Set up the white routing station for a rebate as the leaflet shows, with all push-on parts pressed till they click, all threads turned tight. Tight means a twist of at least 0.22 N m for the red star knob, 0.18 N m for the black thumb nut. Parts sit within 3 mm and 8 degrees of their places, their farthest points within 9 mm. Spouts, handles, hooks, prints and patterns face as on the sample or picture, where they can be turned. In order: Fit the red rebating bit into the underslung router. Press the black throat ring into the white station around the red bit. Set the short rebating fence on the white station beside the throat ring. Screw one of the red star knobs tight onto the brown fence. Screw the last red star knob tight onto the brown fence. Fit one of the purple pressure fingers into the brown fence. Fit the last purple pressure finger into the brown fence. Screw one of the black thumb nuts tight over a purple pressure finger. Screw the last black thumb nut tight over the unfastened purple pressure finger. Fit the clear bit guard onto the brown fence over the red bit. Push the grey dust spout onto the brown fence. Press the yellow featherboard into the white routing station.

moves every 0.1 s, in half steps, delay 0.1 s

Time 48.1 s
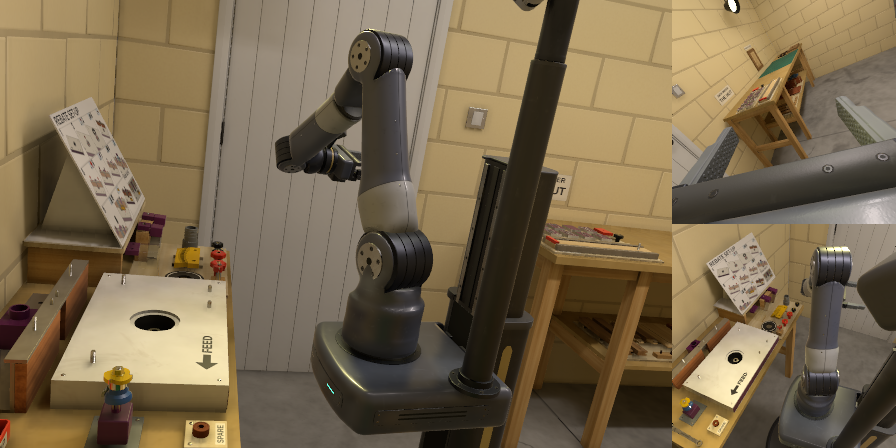C515 R535559611590508543541518411110e519497537

hold
B499495500
B497482500
B494467500
R499502507 B492456500
B491453500
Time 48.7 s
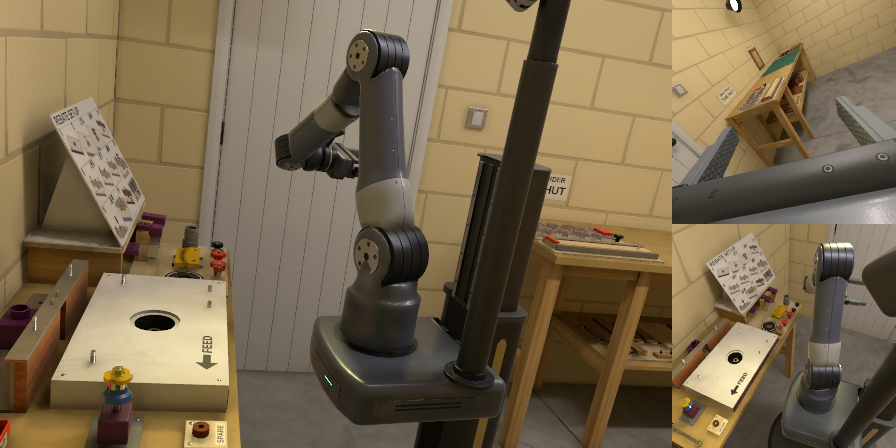C515 R534559621590507543541519411110e518497544

B493460500
B495474500
hold
hold
hold
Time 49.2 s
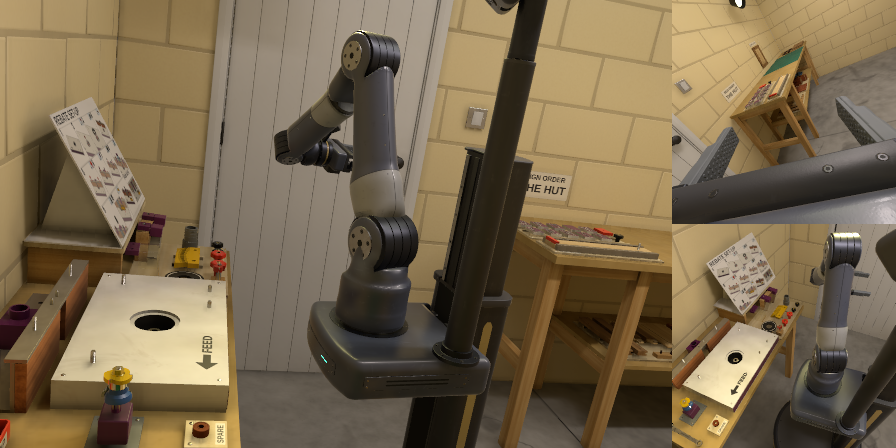C515 R532559636590508543541518411110e516497561

hold
hold
hold
hold
R500500497501502504460
R499502496503506506460
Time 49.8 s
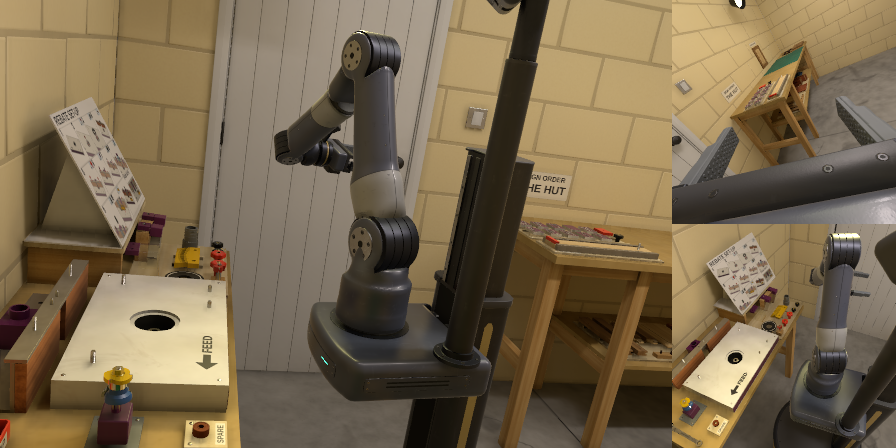C515 R532559636590508543541518411110e516497561

R497502494503508508460
R494504494504508510460
R494504492506512514460
R493506490507514518461
R490508487509518522500
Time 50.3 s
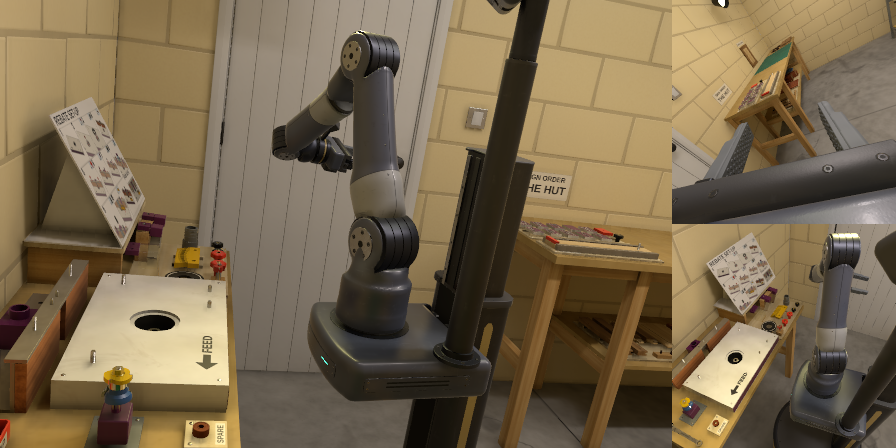C515 R531560634592514536532525409070e516497561

R487510485510520524500
R484514482510522527500
R481514479510524527500
R478514476510526527500
R474516475512526528500
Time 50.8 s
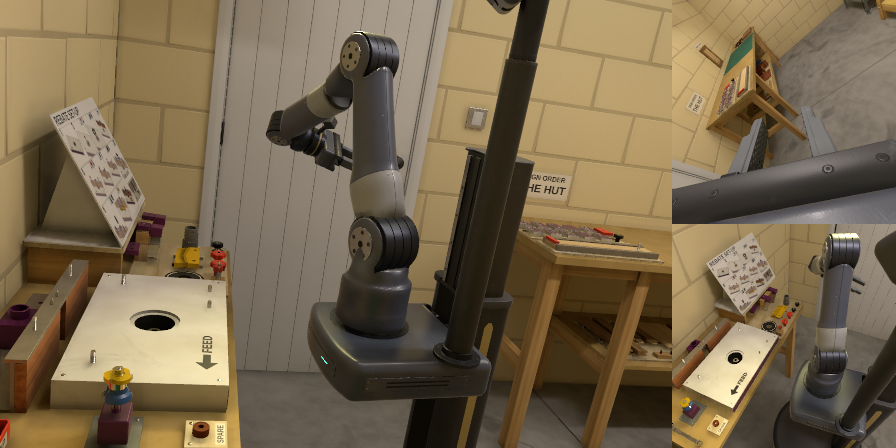C515 R527563630592532520507538408040e516497562

R471518472510524527500
R468518472509524528500
R467518471509526528500
R465518470510528527500
R463520467509528525500
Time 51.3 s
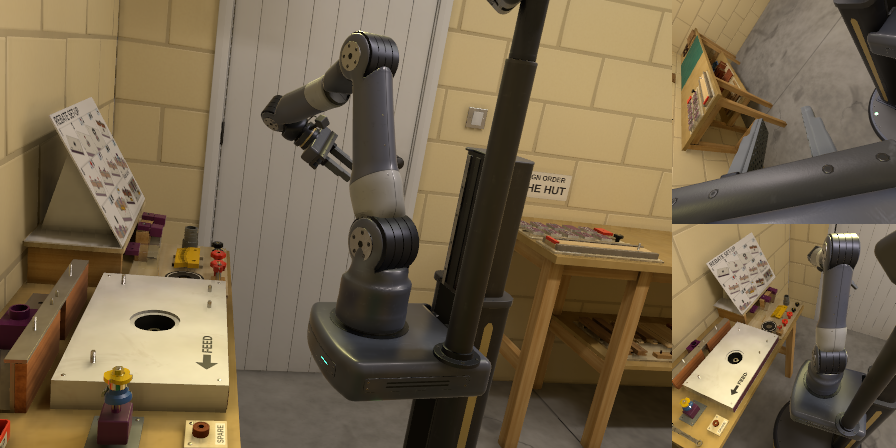C515 R518569622583556502471545416040e516497561

R460520467506528525500
R460520467505530524500
R460520467505530524500
R458520465503532523500
R460520464502534521500
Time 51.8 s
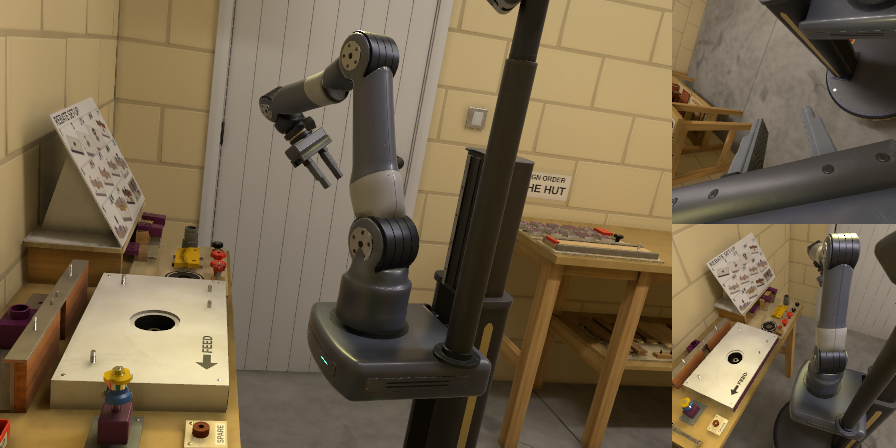C515 R508574614568572487443541429040e516497561

R458520465500534520500
R458518465500534517500
R458516465497534514500
R458516465496534516500
R458516468495536514500
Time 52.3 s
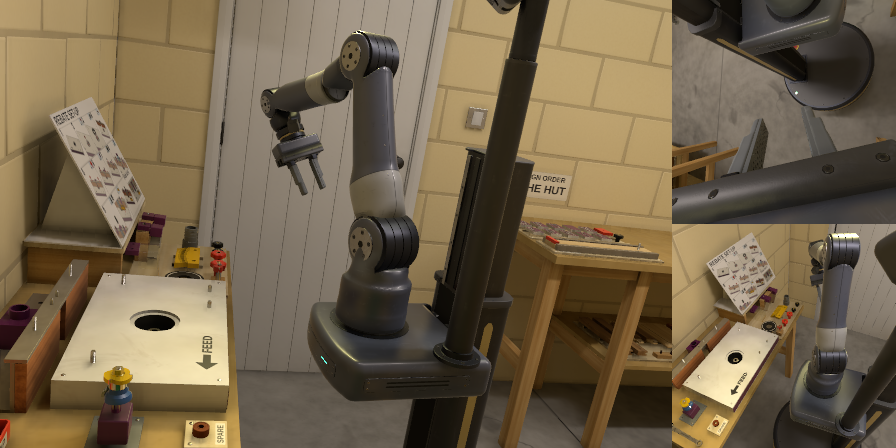C515 R497579605548582468417530452040e516497562

R458516465495536514500
R457516467493536513500
R460516467493536513500
R458516468493536513500
R458514468493536510500
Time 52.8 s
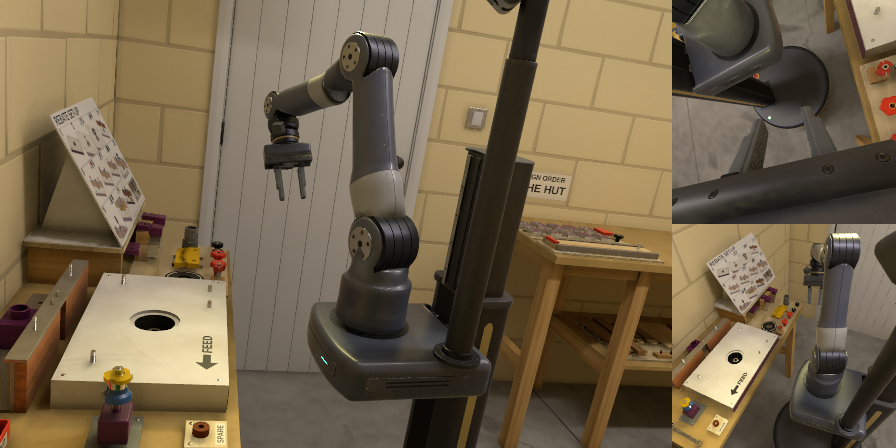C515 R484584595521584450402516485040e516497562

R456514468493536510500
R457514470492536511500
R458514468492536511500
R457514470492536511500
R456512468492538511500
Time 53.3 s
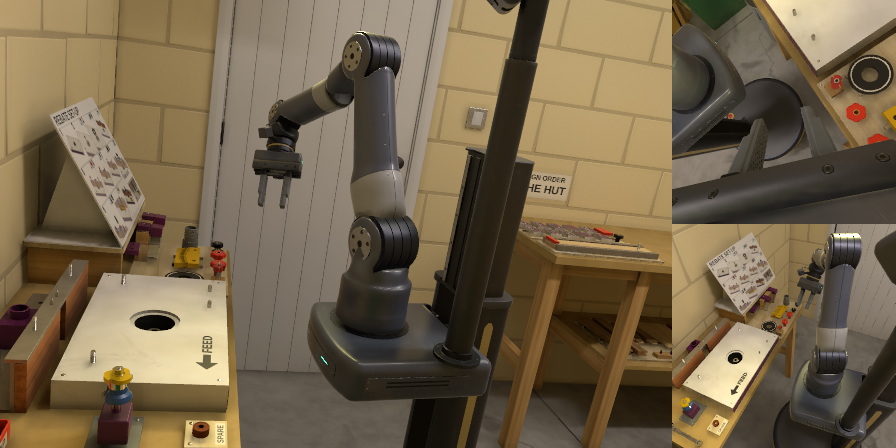C515 R473587588498582442401508515040e517497562

R456512471492536509500
R456514471492536509500
R456514471490536510500
R461514474492538511500
R464516477493536510500
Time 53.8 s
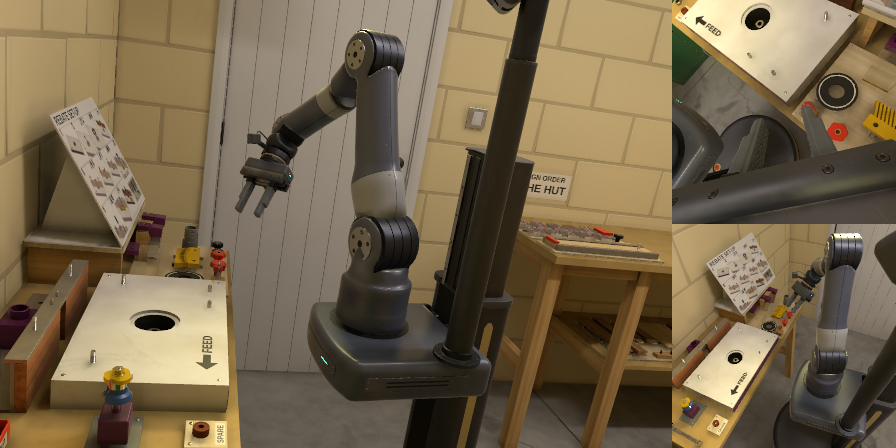C515 R461591580470575441412502547040e518496559

R470516482492534509500
R474518486492532509500
R480520492493528507500
R486520495496522504500
R490522496497514503500
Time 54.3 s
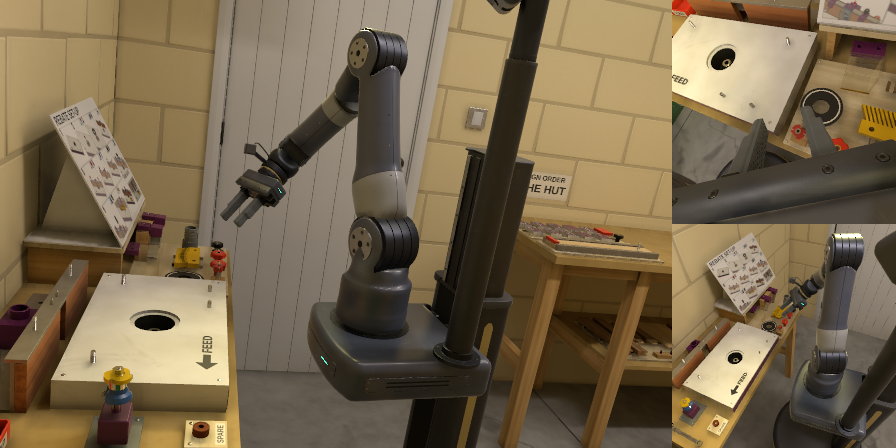C515 R453596576447568449431500572040e519495558

R493524493
R496516496
R499504499500500500500
hold
hold
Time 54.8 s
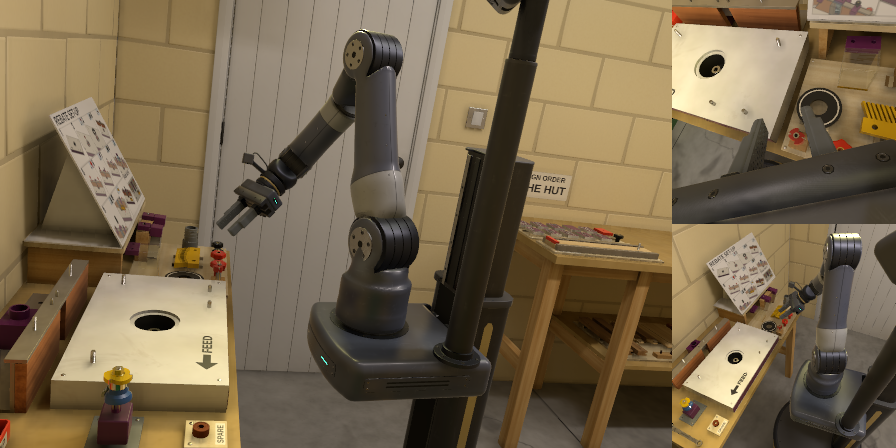C515 R451601575444567452435500576040e517496560

R500500500
R500508500e501508499
R500522500e501522499
R501528499e501528499
R501520499e501522499
R500508500
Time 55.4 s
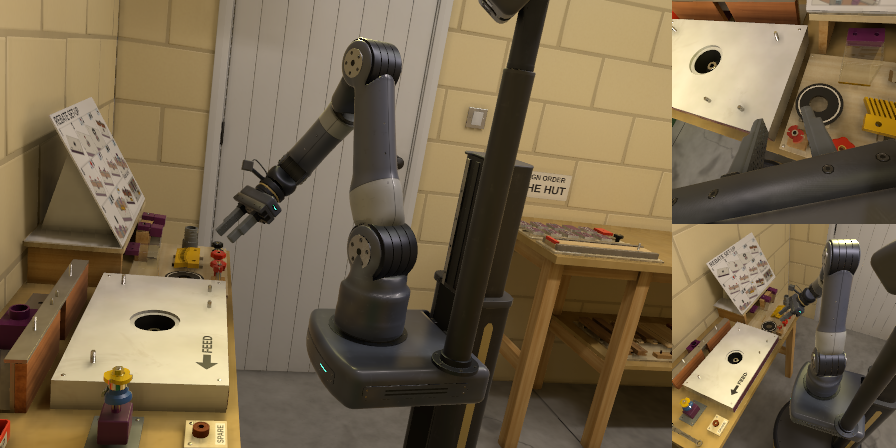C515 R452605575444567452435500576040e517500560

hold
hold
hold
R504514504
R510530510500502500500
R513542512
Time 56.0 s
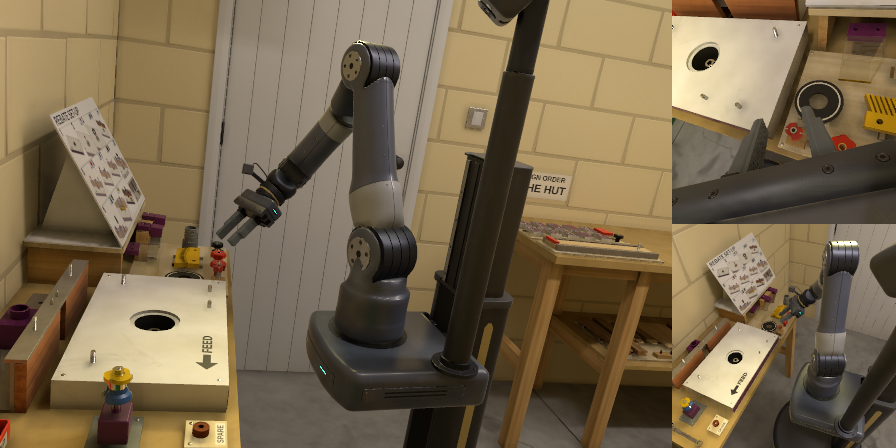C515 R452608575443567452435500576040e517502561

R513544512
R506540506
R497530497
R496516496
hold
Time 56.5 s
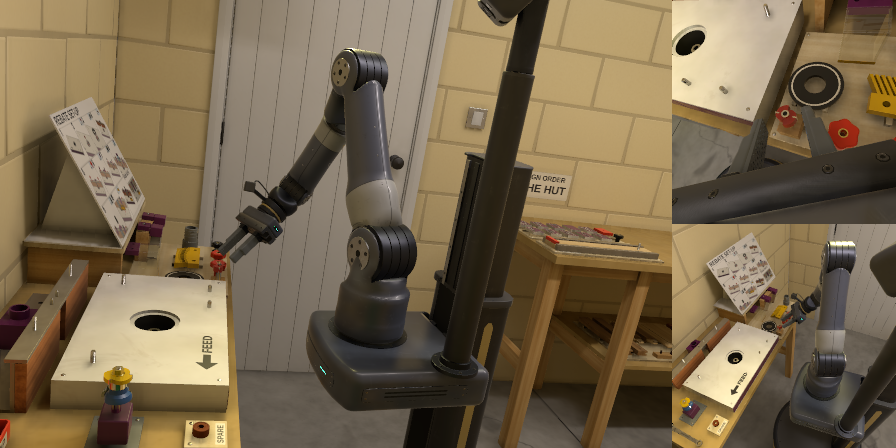C515 R454618577443567452436500577040e512506569

hold
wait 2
R494512494499500499500
R487524490
R484528488
R486526486
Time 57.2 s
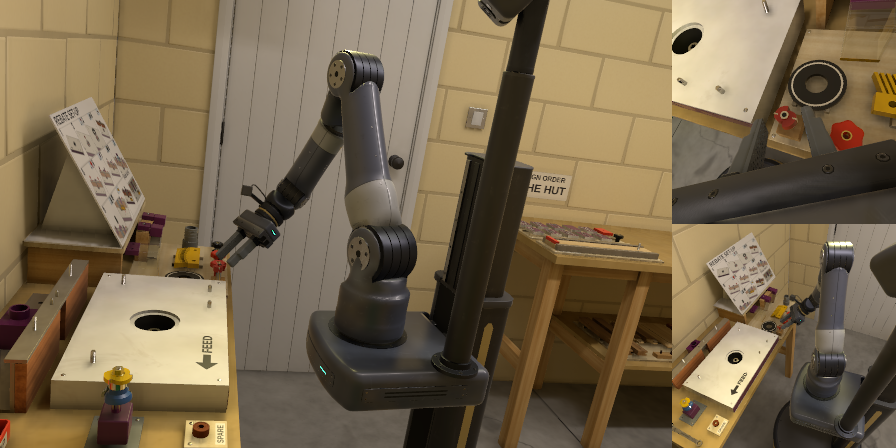C515 R452620576444567452436501577040e510507571

R488522489
R493514493
R497508497
hold
hold
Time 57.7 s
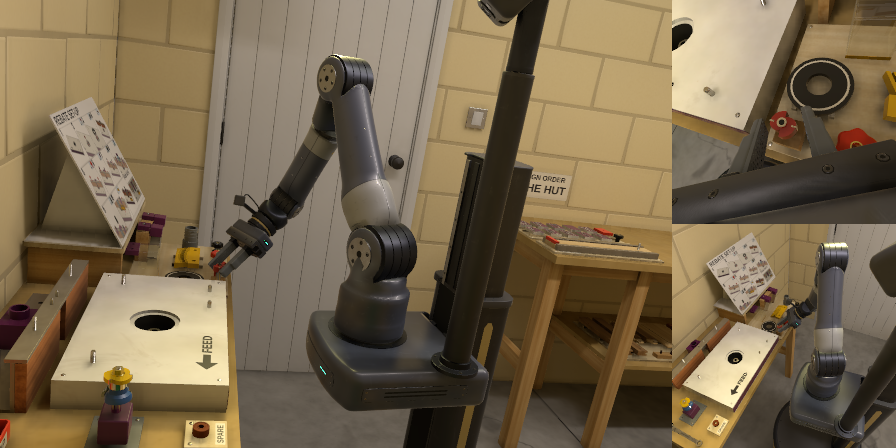C515 R450625574444567452436501577040e505510573

R500498500500500500460
hold
hold
hold
hold
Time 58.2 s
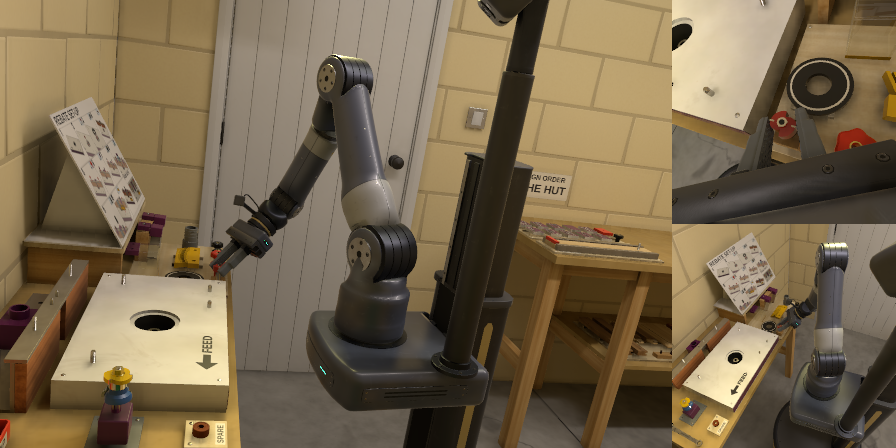C515 R449625574444567452436501577027e505510573

hold
R501482499
R501462499
R500444494
R497438486501500501500
R489448456
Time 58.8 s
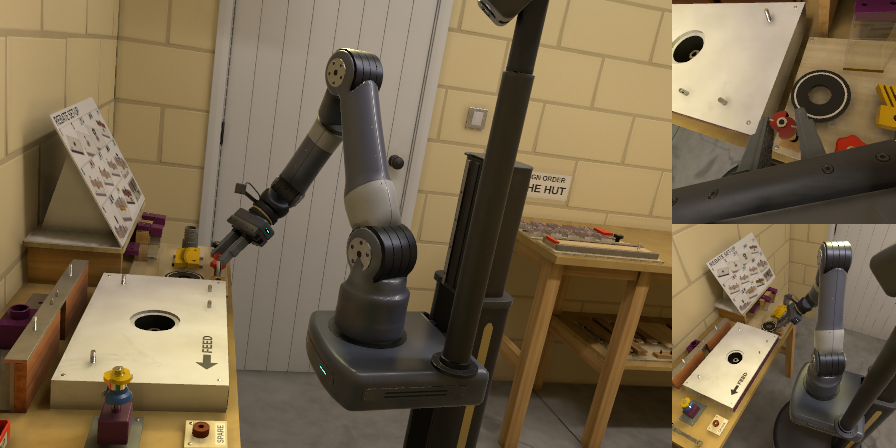C515 R449615573443567452436501577026e511504565

R483462425
R480480406499500501500
R477492397
R475500396
R477500394
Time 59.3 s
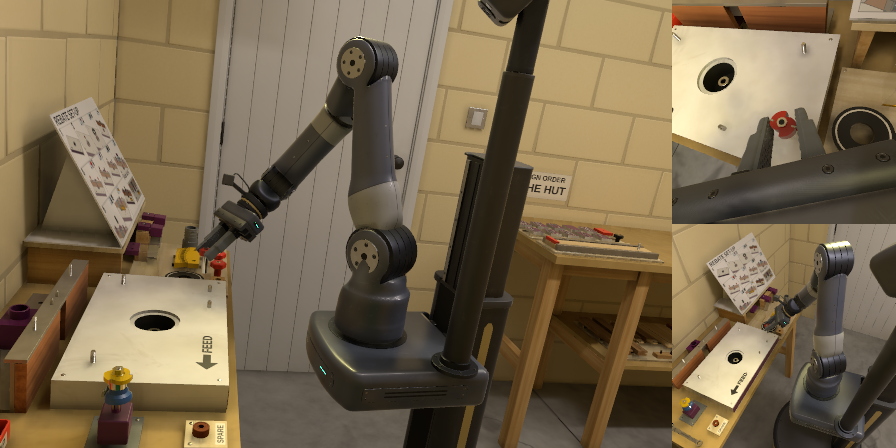C515 R444610551443567453436500577026e515500552

R477500394
R475498393
R475500396
R477500397
R478500404
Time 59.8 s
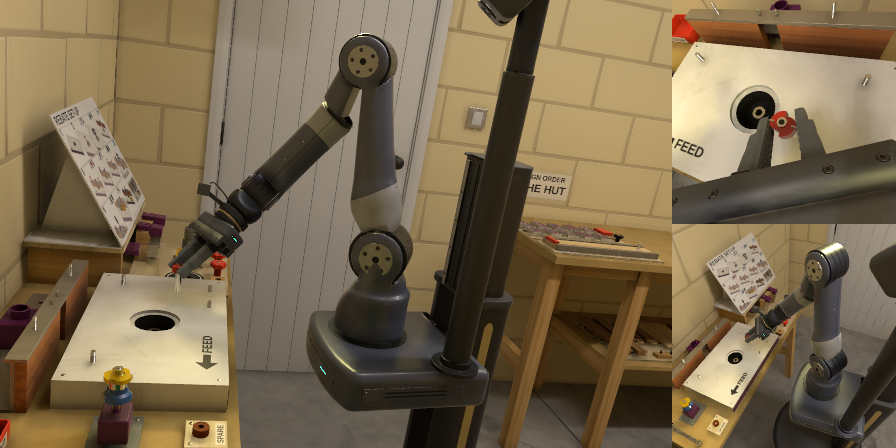C515 R437610520443568453436500577026e514499540

R481502415
R485512435
R489524454499500499500
R492528476
R497524492500500500500
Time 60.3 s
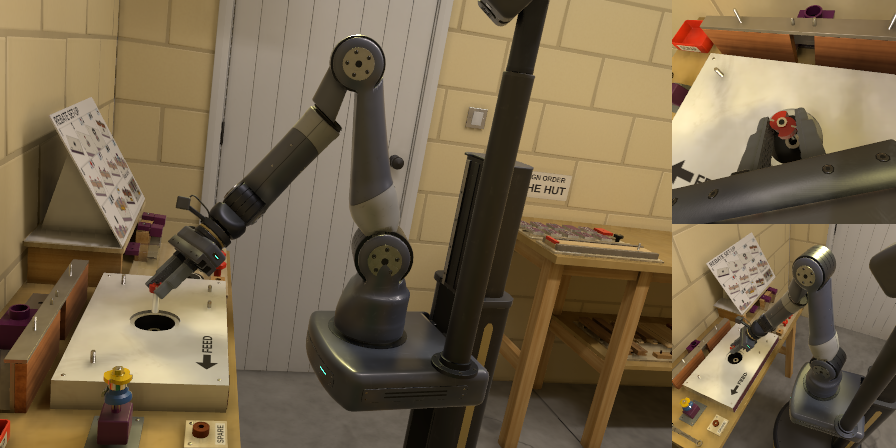C515 R433614505444568453436501577026e509500535

R500512500
R501504501
hold
hold
R504502501
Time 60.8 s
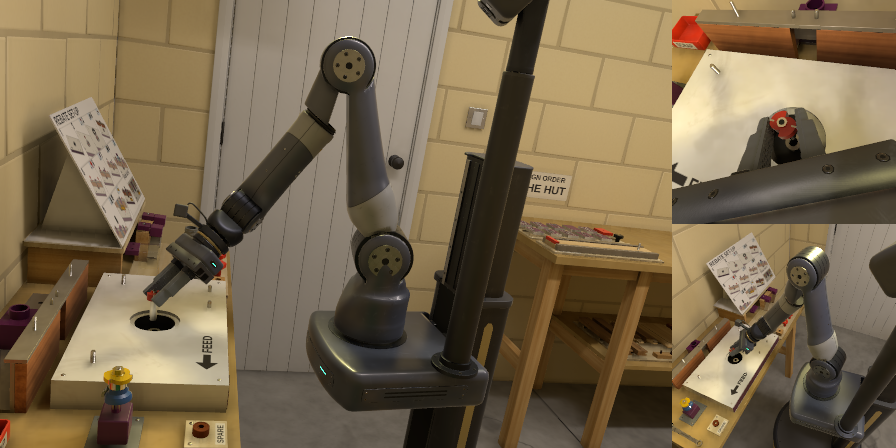C515 R433617504444568453436501577026e505502534

R508504500
R507508501499498501500
R503510500
R500516500
R501522501
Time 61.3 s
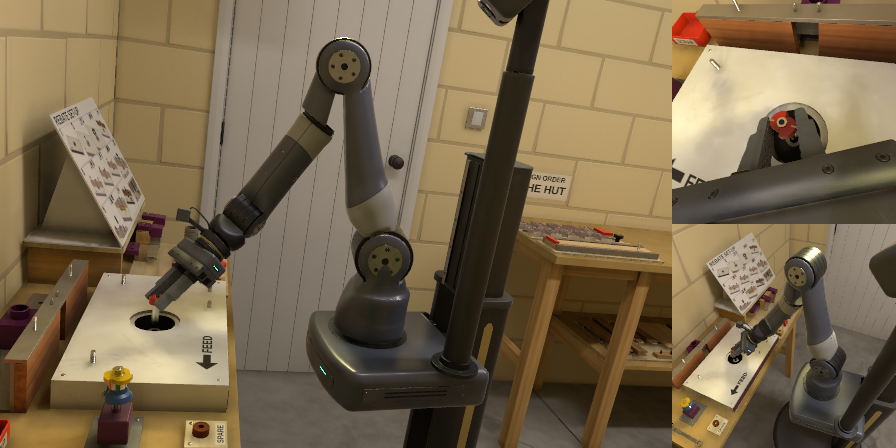C515 R434619504444567452436501576026e502503534

R501524501
R501520501
hold
R500504500
hold
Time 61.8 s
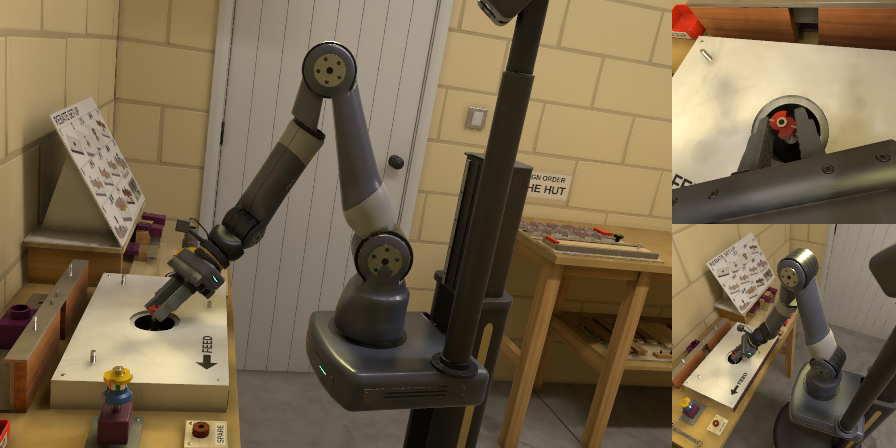C515 R434623505444567452436501577026e497505534

hold
R500508500
R501516501
R501518501
R500516500
R500514500
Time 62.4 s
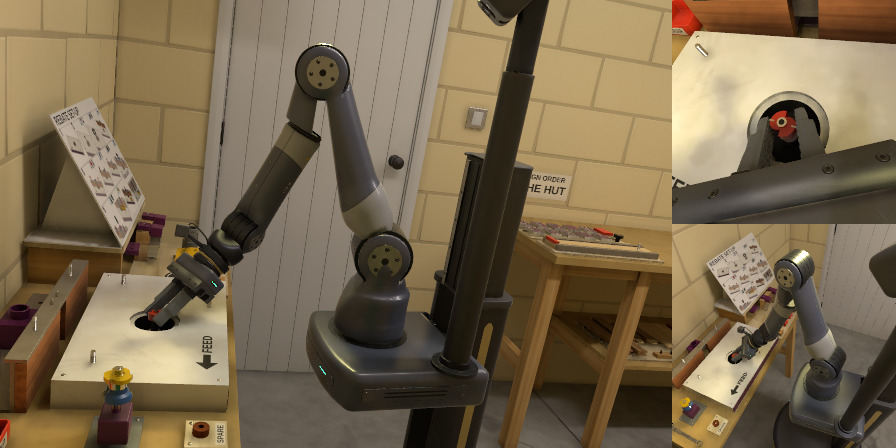C515 R434626505444567452435501576026e493506534

R501512501
R501516501
R501520501
R501522501
hold
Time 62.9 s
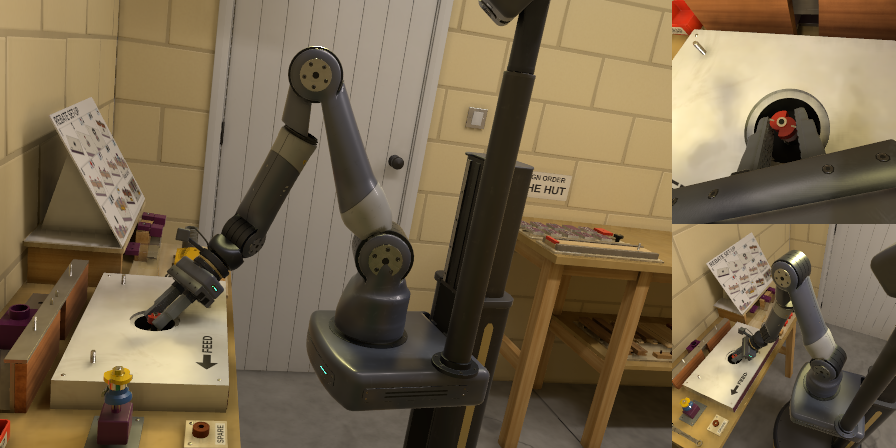C515 R434628504443566451435501576026e490508534

hold
R501514501
R501506501
R501500501
R501496501
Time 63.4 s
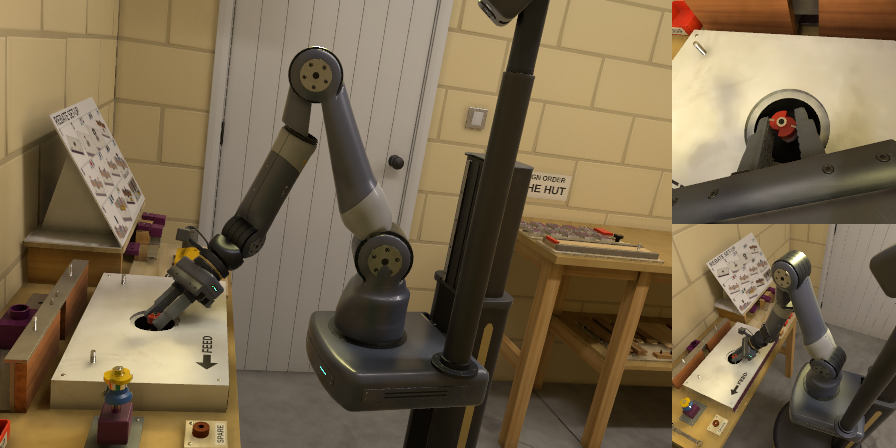C515 R434628504443566451435501576026e491508534

hold
hold
R501498501500500500500
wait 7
R501498501500500500513
hold
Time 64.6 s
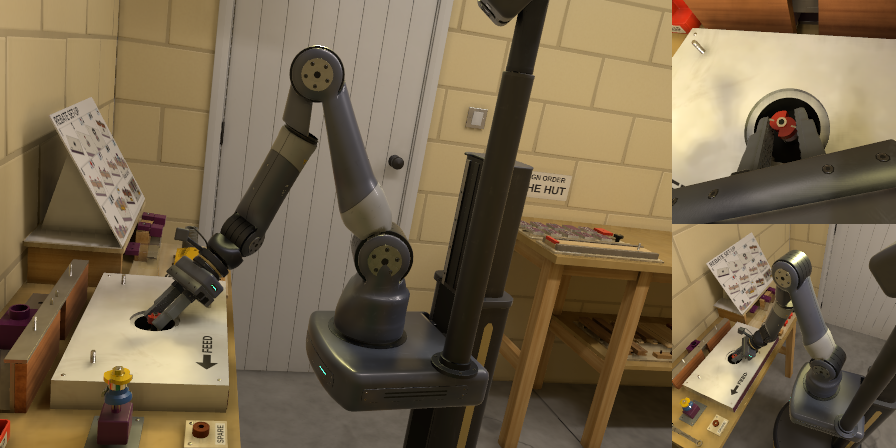C515 R434628504444567452435501576026e492507534

hold
R501500499501500499500
hold
hold
R501496501
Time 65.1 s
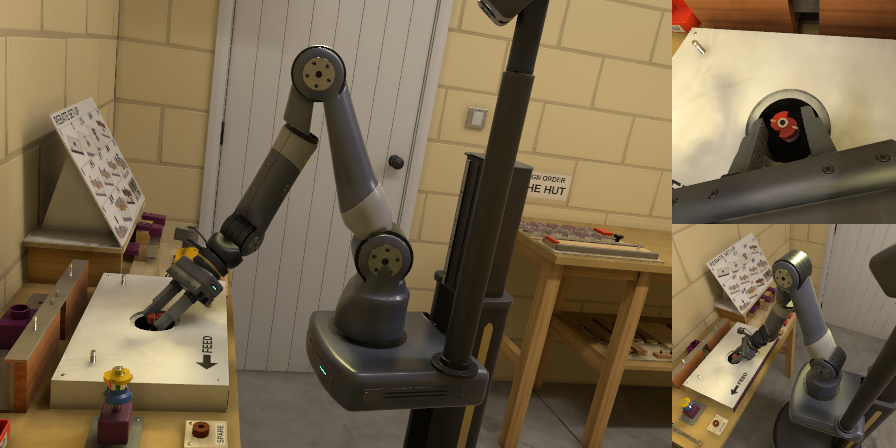C515 R434627504444568452435501576039e492507534

R506482506
R510468510
R514454517501500499500
R516448527503500497540
R512454551504498499540
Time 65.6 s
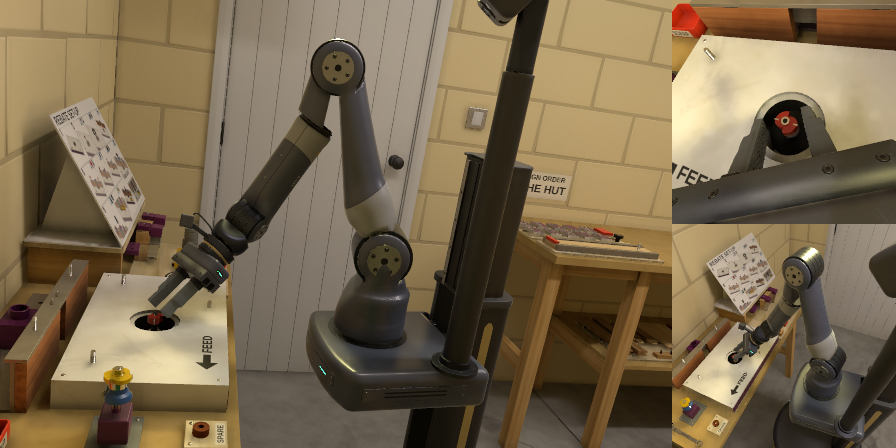C515 R436620507445568453435501576040e501503535

R506466575506498497540
R498484592506498494540
R493500602506498494535
R489508606507498493500
R491508605507498493500
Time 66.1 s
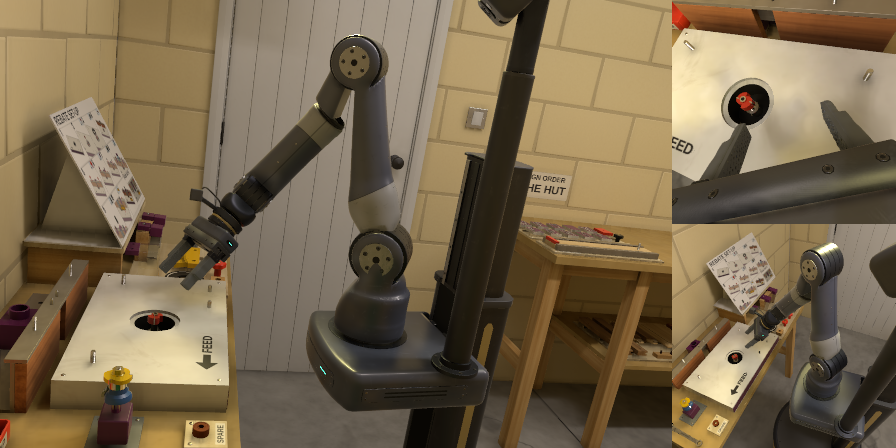C515 R436614532448573455434500575089e510500544

R491508608508498491500
R491508608508498491500
R491506605508498491500
R492506603508498491500
R492506595508498491500
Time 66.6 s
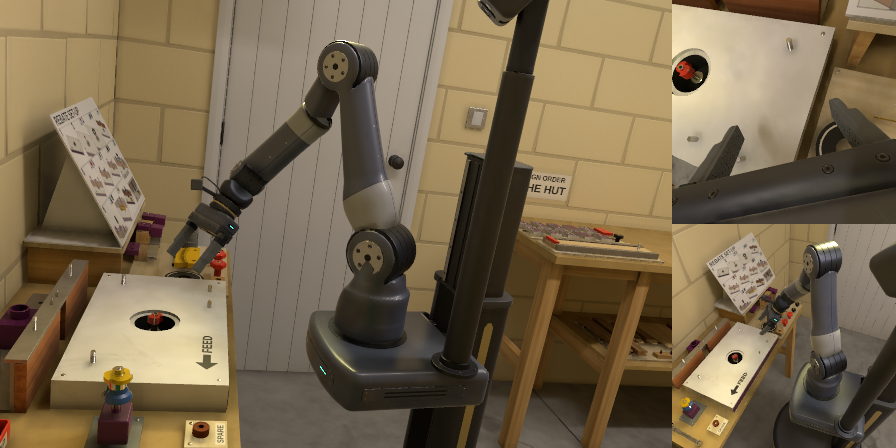C515 R434616558455579458433500574097e506503553

R492510584507498493500
R493522562507498493500
R492532540507498493500
R493534519
R496528504
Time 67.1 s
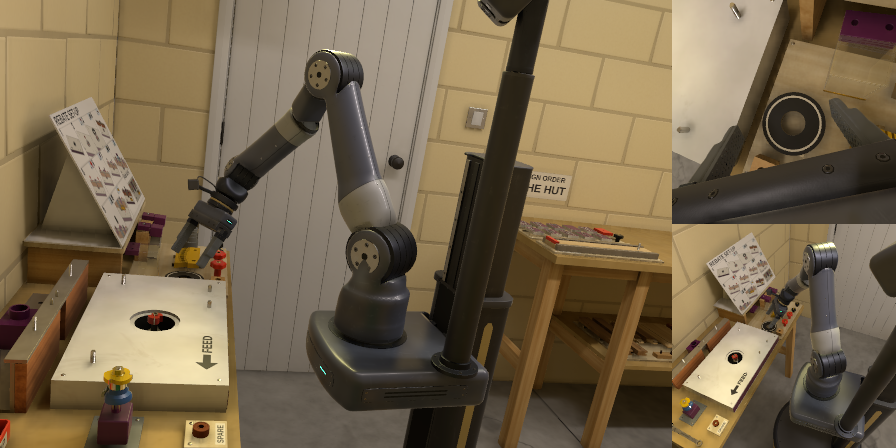C515 R432622575461584462431501572097e500508563

R499516499
hold
hold
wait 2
R497512497
R496526496
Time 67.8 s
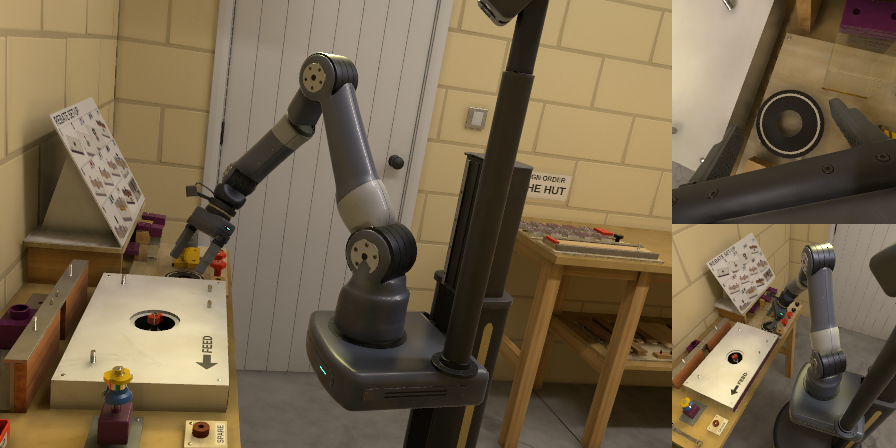C515 R432625575461584462431501572097e497510565

R496530496
R497526494
R499522496
R499514499
R499506499
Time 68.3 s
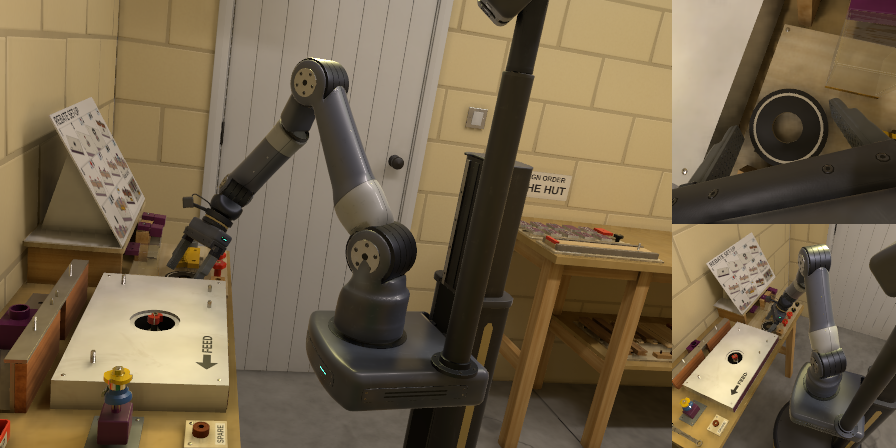C515 R430632574461584462431501572097e493513567

hold
hold
R503498500500500500486
hold
hold
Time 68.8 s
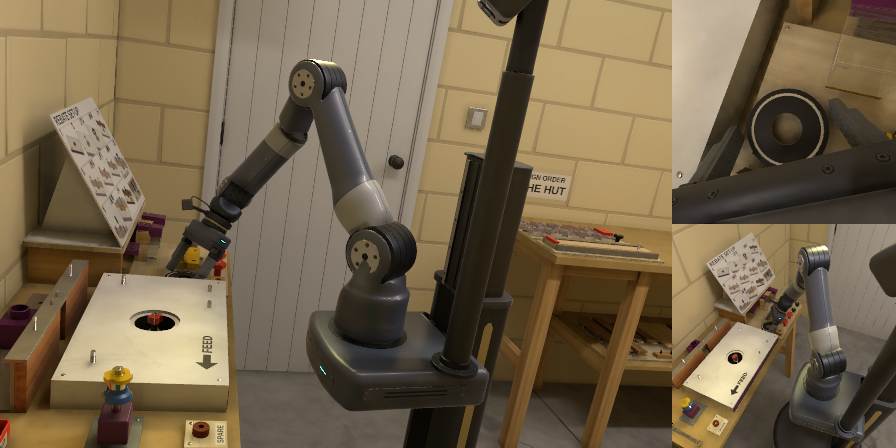C515 R430632574461584462431501572092e492514568

hold
hold
R500500500500500500497
R500500500500500500497
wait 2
R501482499
R501462499
R501444499
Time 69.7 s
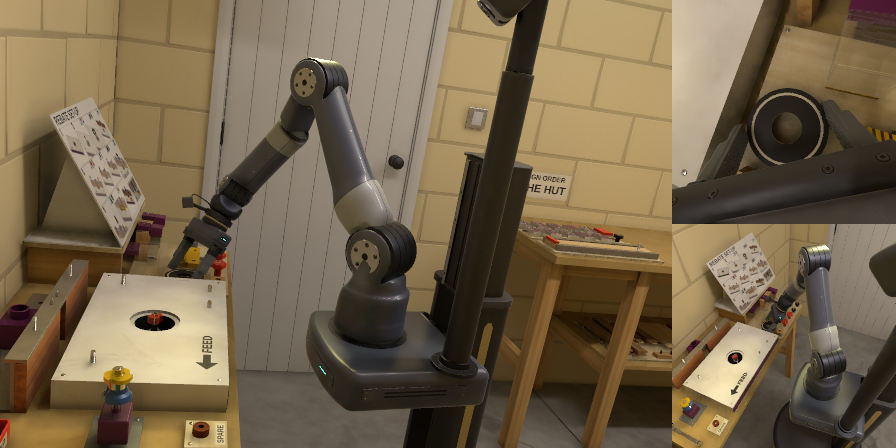C515 R430629574461584462431501572085e494512566

R501434493
R504436465
R504446435
R505468411
R505486397
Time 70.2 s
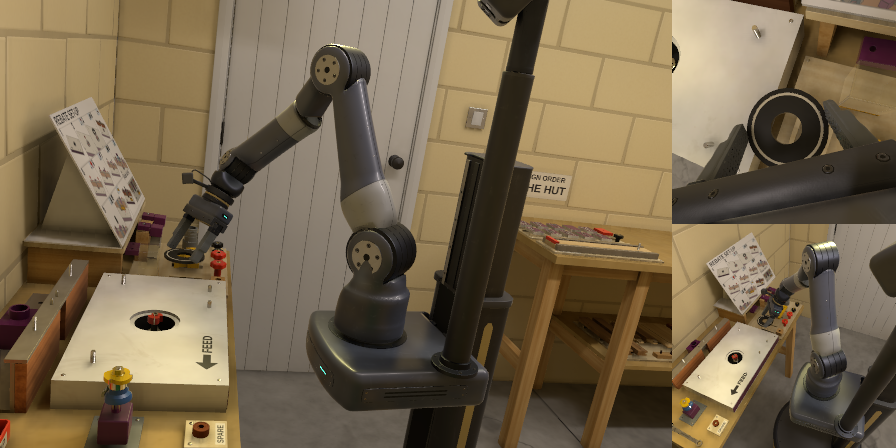C515 R431615565461584462431500572085e502505557

R505496391
R508496391
R508496391
R506496392
R506498392
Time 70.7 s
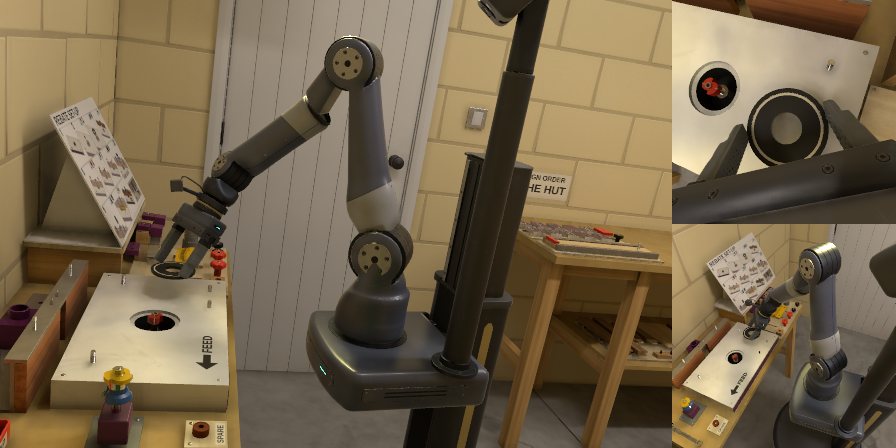C515 R432614535461584463431500572085e508501544

R506496395
R507496401
R505498411
R503508431
R503520450
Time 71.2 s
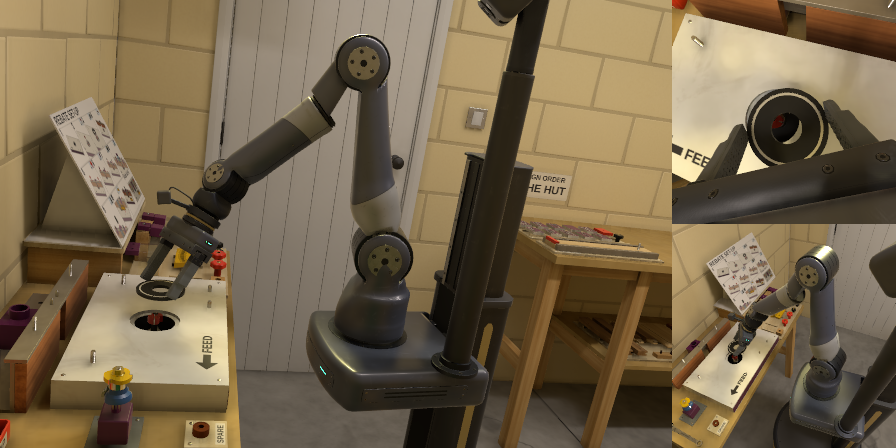C515 R433613509461584463431500572085e511500535

R502526472
R500524489
R499514499
hold
hold
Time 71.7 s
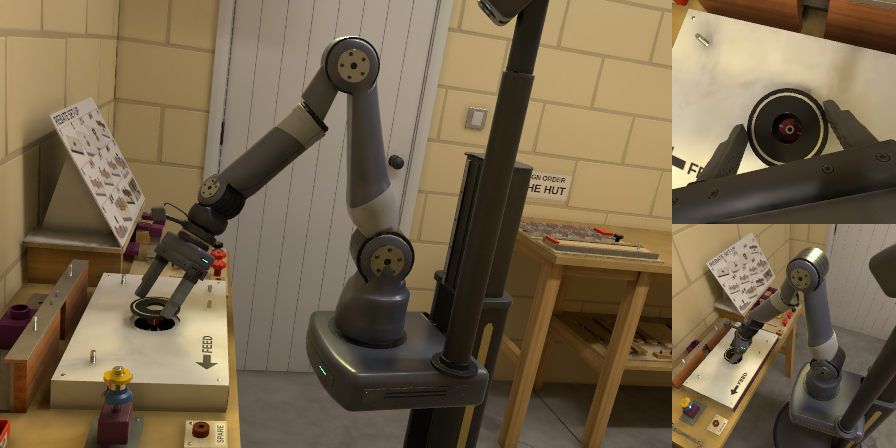C515 R433619504461584463431500572085e506501532

R501498501
hold
R501500501
R501504501
R500512503
R500518503
R503522503
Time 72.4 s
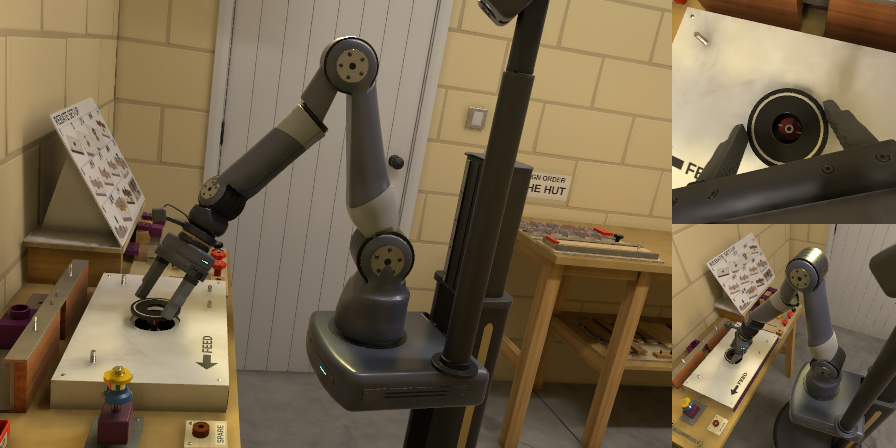C515 R433620504461584463431500572085e505502532

R501520501
R501516501
R501510501
hold
hold
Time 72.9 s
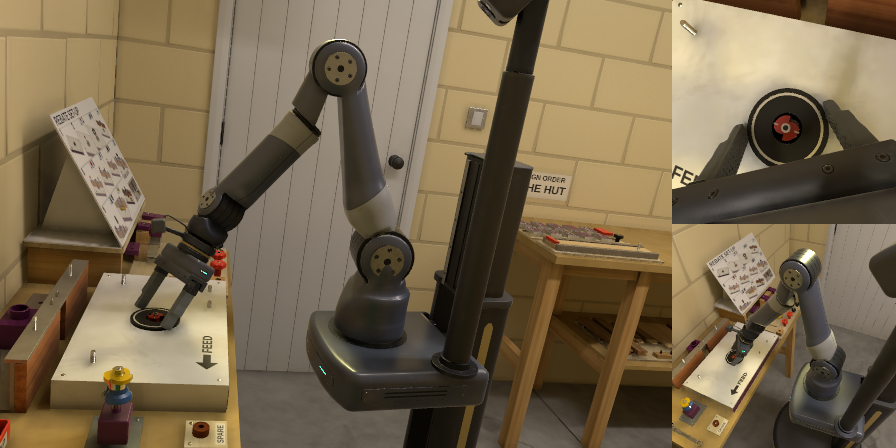C515 R434625504461584463431500572085e500503532

hold
R500500500500500500510
hold
hold
hold
R500496500
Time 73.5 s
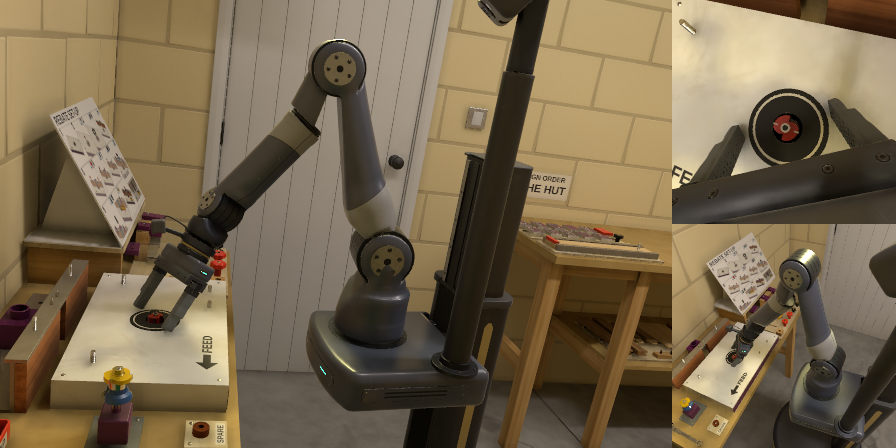C515 R434625504461584463431500572095e500503532

R501488501
R501486501500500500460
R501492501500500500460
R500498500500500500464
hold
